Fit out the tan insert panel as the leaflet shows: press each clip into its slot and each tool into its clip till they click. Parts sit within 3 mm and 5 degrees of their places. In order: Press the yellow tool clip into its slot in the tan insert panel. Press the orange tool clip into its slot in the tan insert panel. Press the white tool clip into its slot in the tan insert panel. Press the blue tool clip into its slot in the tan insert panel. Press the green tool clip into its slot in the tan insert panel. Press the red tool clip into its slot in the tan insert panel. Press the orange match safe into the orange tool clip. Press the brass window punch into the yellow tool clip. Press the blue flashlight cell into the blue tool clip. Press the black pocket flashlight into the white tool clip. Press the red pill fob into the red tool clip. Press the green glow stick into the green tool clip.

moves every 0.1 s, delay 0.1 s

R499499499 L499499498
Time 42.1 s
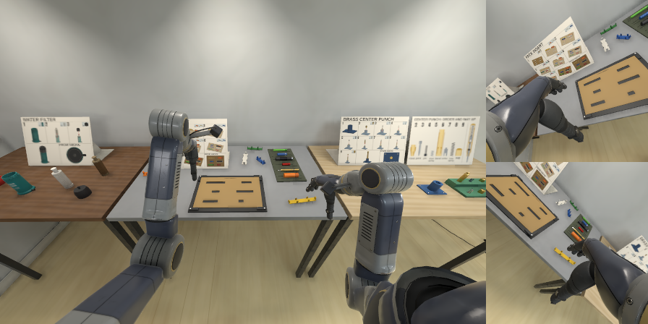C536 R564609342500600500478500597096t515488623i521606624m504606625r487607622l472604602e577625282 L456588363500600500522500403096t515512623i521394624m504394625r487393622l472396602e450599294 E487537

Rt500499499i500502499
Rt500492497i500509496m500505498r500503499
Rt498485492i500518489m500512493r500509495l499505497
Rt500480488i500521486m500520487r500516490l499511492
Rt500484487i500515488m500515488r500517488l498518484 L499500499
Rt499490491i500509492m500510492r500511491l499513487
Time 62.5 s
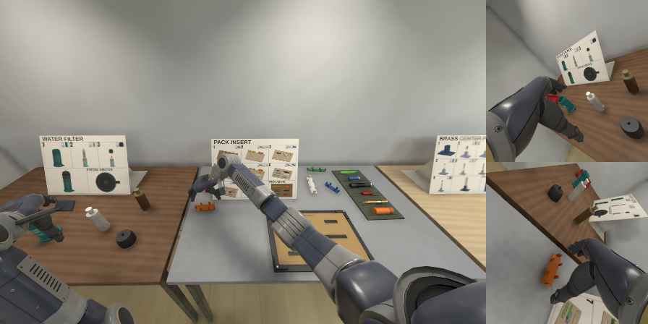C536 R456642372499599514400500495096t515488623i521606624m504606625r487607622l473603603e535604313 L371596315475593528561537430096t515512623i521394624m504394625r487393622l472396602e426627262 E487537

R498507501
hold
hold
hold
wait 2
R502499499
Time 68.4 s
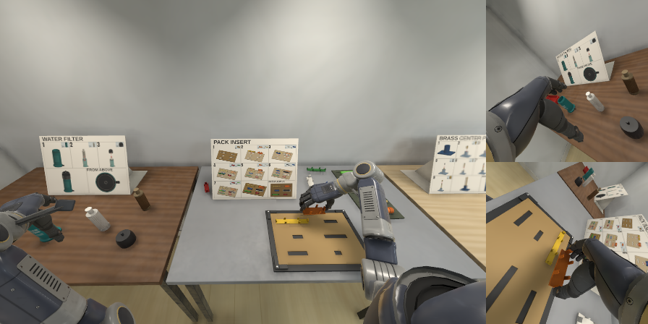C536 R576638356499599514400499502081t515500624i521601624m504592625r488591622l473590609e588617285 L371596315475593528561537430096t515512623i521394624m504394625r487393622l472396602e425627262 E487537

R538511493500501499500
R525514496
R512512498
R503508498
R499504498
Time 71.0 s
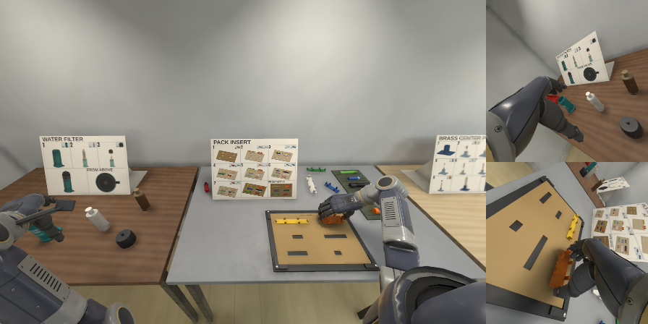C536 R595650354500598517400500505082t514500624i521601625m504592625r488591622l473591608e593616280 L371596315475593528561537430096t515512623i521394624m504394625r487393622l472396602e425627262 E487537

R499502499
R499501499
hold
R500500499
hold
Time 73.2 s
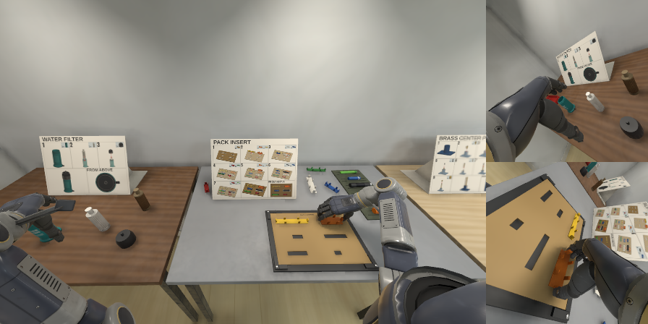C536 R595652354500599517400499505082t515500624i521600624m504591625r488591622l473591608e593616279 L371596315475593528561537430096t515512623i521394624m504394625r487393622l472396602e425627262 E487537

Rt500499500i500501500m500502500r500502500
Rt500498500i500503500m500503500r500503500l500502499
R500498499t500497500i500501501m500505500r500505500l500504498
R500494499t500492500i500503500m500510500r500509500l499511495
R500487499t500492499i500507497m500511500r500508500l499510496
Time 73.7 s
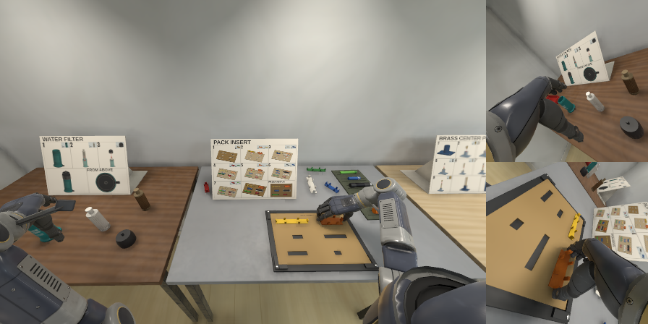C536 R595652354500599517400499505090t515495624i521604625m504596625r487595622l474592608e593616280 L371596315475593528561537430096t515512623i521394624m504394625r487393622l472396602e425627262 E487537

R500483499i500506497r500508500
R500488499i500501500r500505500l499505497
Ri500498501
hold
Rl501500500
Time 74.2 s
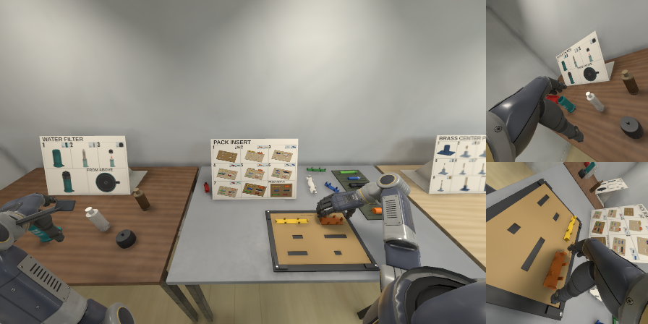C536 R595647354500598517400499505096t515488623i521606624m504605625r487606622l472603603e594615280 L371596315475593528561537430096t515512623i521394624m504394625r487393622l472396602e425627262 E487537

R499498499t500509501i500497501m500496500r500496500l501500500
R499491499500501500500t500510502i500489501m500488500r500489500l500494503
R500485501500503500500t500509501i500488501m500488500r500489500
R500485506500508500500t500506500i500496500m500495500r500496500
R499487511500513500500t500504500i500497500m500497500r500496500
R499490516499516500500t500504501i500499500l500496502
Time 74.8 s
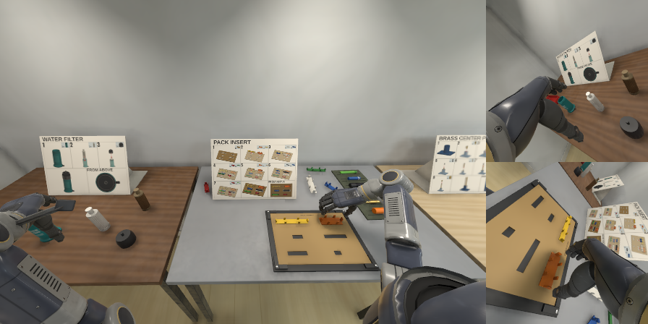C536 R595642355501599517401499511080t515499624i521594626m504594625r487595622l472598605e594614281 L371596315475593528561537430096t515512623i521394624m504394625r487393622l472396602e425627262 E487537

R498493520500518500500t500501500r500498500l500506497e500498505
R498496522500518500500t500505500r500499500l500501500
R499497522500518500500t500511500i500497500m500498500l501497502
R499498522500519500500t500499500i500499500m500499500l500503498
R498498522500519500500l500495502
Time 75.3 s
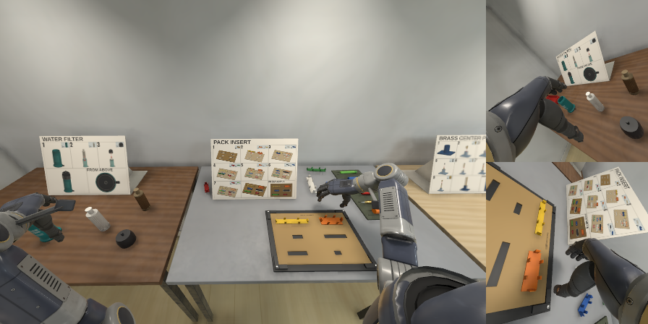C536 R594639367506599514410499544071t515506625i521592626m504592625r487593622l472598605e593614284 L371596315475593528561537430096t515512623i521394624m504394625r487393622l472396602e425627262 E487537

R498499522501518500500
R499499522501518500500l500497502
R499499521500518500500l501498501
R498499522500518500500
R498499522500518500500
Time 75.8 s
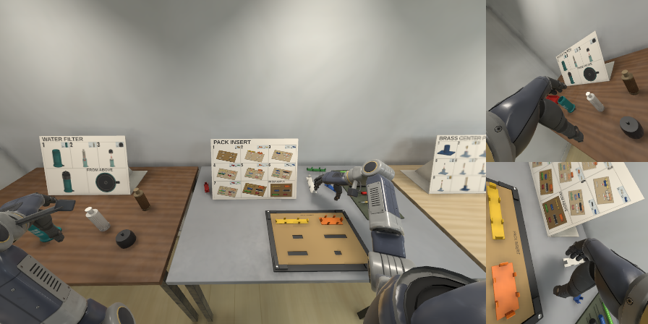C536 R594639380511599511431499573074t515502625i521592626m504591625r487592622l472595607e590613288 L371596315475593528561537430096t515512623i521394624m504394625r487393622l472396602e425627262 E487537

R499499522501518500500
R499499522501519500500
R499499522500519500500
R499499522500518500500
R498499522500518500500
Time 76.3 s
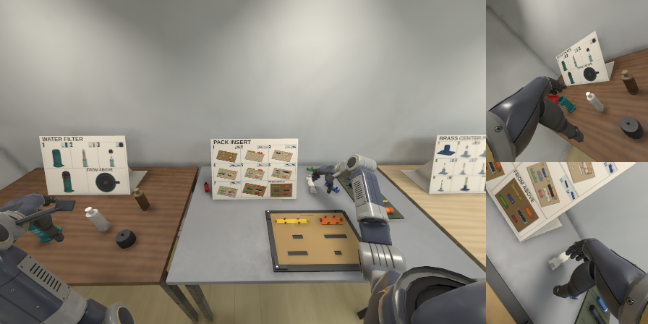C536 R594639393513599506462499592075t515502625i521592626m504591625r487592622l473594608e586611295 L371596315475593528561537430096t515512623i521394624m504394625r487393622l472396602e425627262 E487537

R499500522501518500500
R499502522501518500500
R499503521500519500500
R499505520500518500500
R499507515500514500500
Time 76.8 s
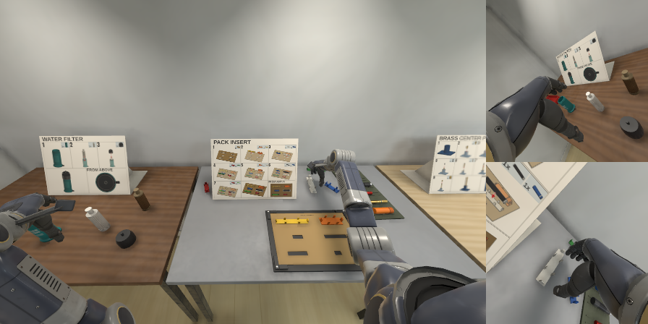C536 R593640405514599501496499600075t515502625i521592626m504591625r487592622l473594608e581606304 L371596315475593528561537430096t515512623i521394624m504394625r487393622l472396602e425627262 E487537

R499508508501511500500
R500506503501507500500
R499504499500504500500
hold
hold
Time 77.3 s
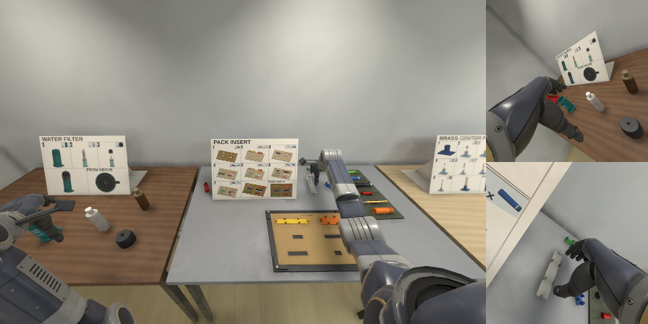C536 R593643410513599499515499599075t515502625i521592626m504591625r487592622l473594608e578603308 L371596315475593528561537430096t515512623i521394624m504394625r487393622l472396602e425627262 E487537

R500499499
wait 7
R500499498
hold
hold
hold
R501508498
R501518497500500499500
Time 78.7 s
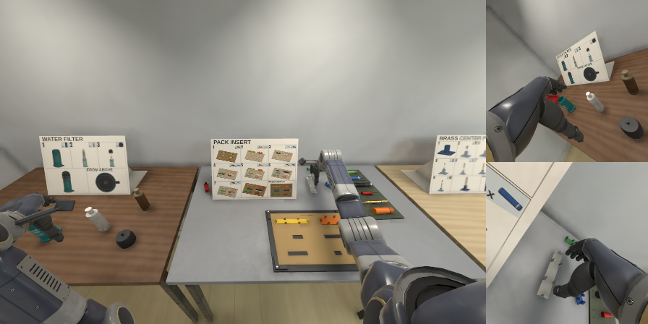C536 R593644410513599499515499599075t515502625i521592626m504591625r487592622l473594608e578603307 L371596315475593528561537430096t515512623i521394624m504394625r487393622l472396602e425627262 E487537

R500520497
R499516499
R500511499
R500506499
hold
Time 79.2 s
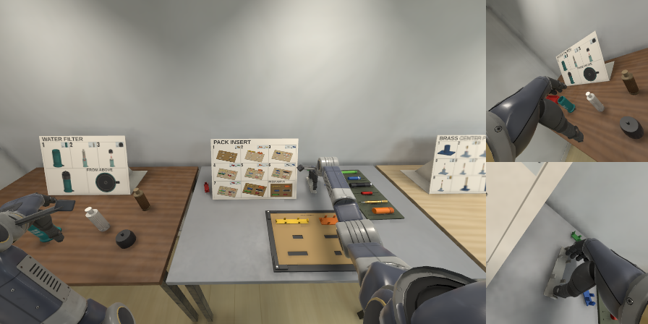C536 R593653410514599498515499599075t515502625i521592626m504591625r487592622l473594608e577605307 L371596315475593528561537430096t515512623i521394624m504394625r487393622l472396602e425627262 E487537

hold
hold
Rt500490500i500509500m500510500r500509500l499507497
R500500498t500483497i500517497m500518498r500518498l500510495
R500501499t500484496i500515496m500516498l499513493
R500502499t500484494i501515495m500509498
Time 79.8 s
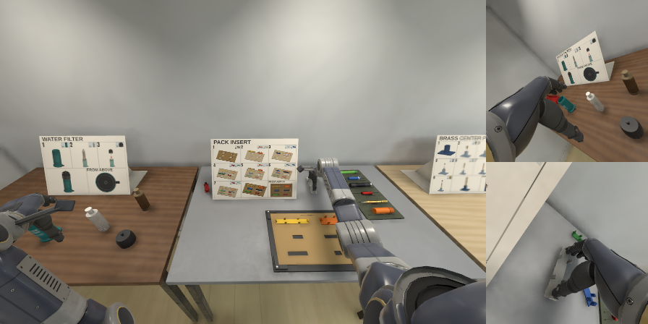C536 R593654410514599499515499599088t515498626i521596627m504604625r487605621l472601604e576606307 L371596315475593528561537430096t515512623i521394624m504394625r487393622l472396602e425627262 E487537

Rt501482493i501518494l499506496
R500502498499500500500t499480493i501521493
R500503498t495477491i501523491
R500504498t499478492i501519493l500501499
Rt500491498i501512497m500498501
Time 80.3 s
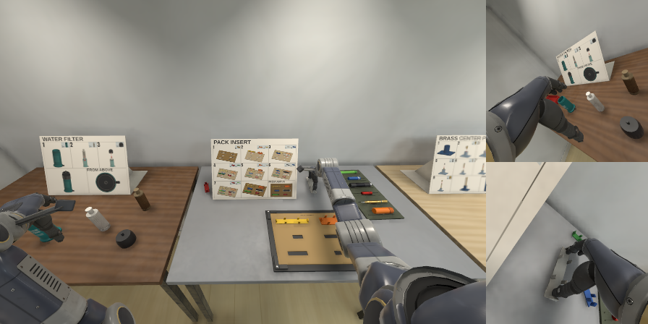C536 R593654410514599499515499599091t515497625i520595626m504610623r487610620l472606601e576605307 L371596315475593528561537430096t515512623i521394624m504394625r487393622l472396602e425627262 E487537

Rt500495498i501510498
Rt499493498i501511498
Rt499491497
R500501499t499489496i500511497m500501499
R500494498t499488496e504496502
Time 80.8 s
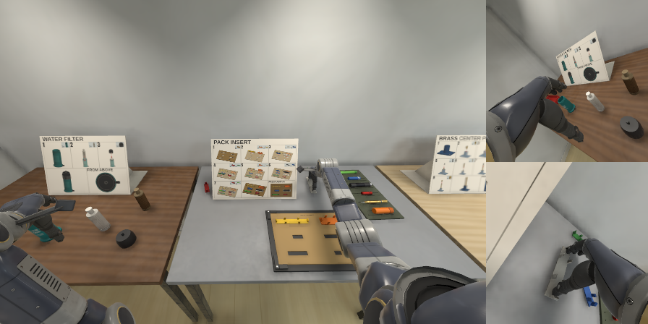C536 R593654410514599499515499599089t516499626i521597626m504608624r487610620l472605602e576605307 L371596315475593528561537430096t515512623i521394624m504394625r487393622l472396602e425627262 E487537

R500485498
R500476496500494500500t499487496m500501500
R500473492500489500500
R500475485500485500500i501512497
R499480479500483501500t500486496
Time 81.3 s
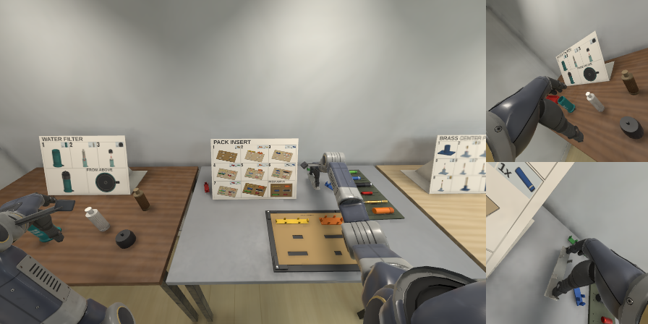C536 R593644408515599500504499600089t515499626i520597626m504609623r487610620l472605602e580605305 L371596315475593528561537430096t515512623i521394624m504394625r487393622l472396602e425627262 E487537

R499486474500483501500
R499490471500483500500
R499494470500483500500
R499497470499482500500
R499499469499482500500
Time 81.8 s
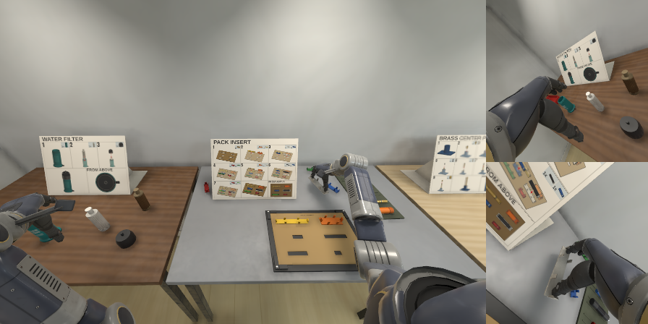C536 R593638393514599505471499596090t516499626i521597626m504609623r487610620l472605602e585612295 L371596315475593528561537430096t515512623i521394624m504394625r487393622l472396602e425627262 E487537

R500500469500483500500
R500500469500483501500i500512496
R499500469499483501500e507505485
R499500469499483500500
R499500470500482500500
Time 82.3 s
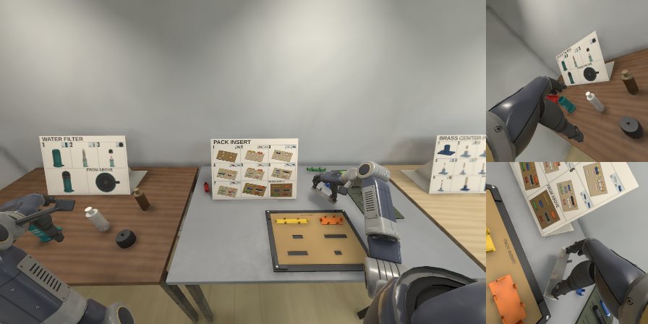C536 R593638377512599509441499581090t516498626i521596626m504609623r487610620l472605602e588617286 L371596315475593528561537430096t515512623i521394624m504394625r487393622l472396602e425627262 E487537

R499500469500482500500
R499500469499483500500
R499500469499483500500
R499500470499483500500
R500500470499483501500
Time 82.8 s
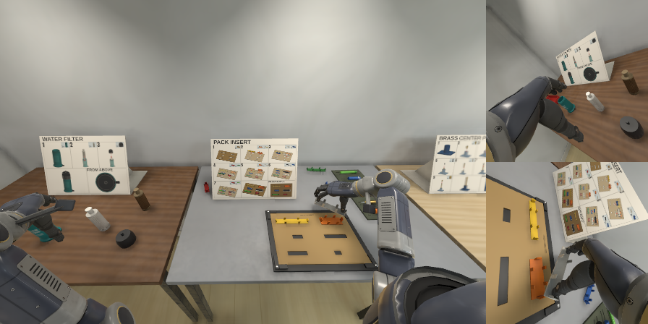C536 R592638361508599513417500556090t516498626i521596626m504609623r487610620l472605602e589620278 L371596315475593528561537430096t515512623i521394624m504394625r487393622l472396602e425627262 E487537

R499501469499482501500
R499502469499482500500
R499503470500483500500e505501488
R500505471500483500500e509498485
R500508473499483500500e511496483
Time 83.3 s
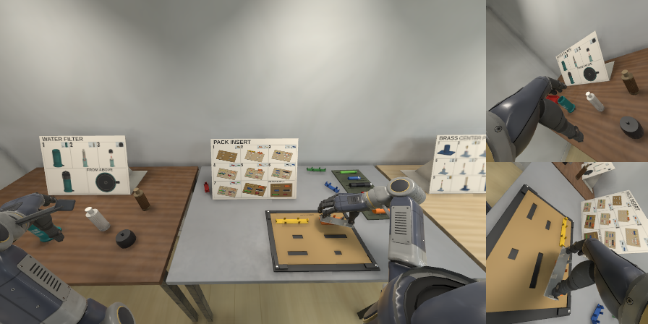C536 R592639344503599515403499526090t516498626i521596626m504609623r487610620l472605602e591621272 L371596315475593528561537430096t515512623i521394624m504394625r487393622l472396602e425626262 E487537

R500511481499486500500e511495486
R500512489499490500500e509495491
R499509494499494501500e507495495
R499505498500497500500e505496497
R500502499500498500500
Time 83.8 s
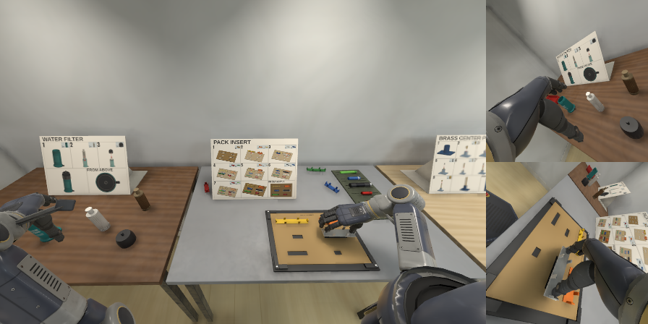C536 R592645337500599514400499505090t516498626i521596626m504609623r487610620l472606601e596619265 L371596315475593528561537430096t515512623i521394624m504394625r487393622l472396602e425627262 E487537

hold
hold
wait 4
R499502499503500502500
R498505499505500503500
R498507499504500503500
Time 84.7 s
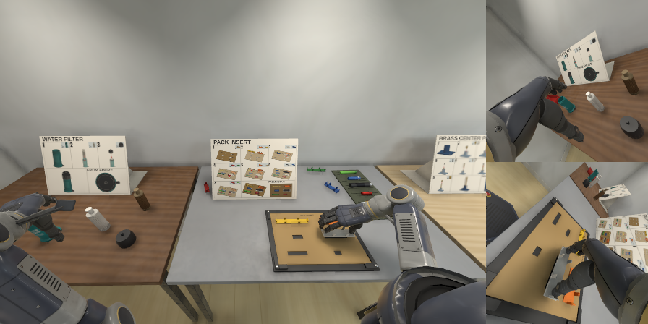C536 R592646337498599516400498504090t516498626i521596626m504609623r487610620l472606601e596619264 L371596315475593528561537430096t515512623i521394624m504394625r487393622l472396602e425627262 E487537

R499509499503500502500
R500508499
R500506499
R501503499
R503500499
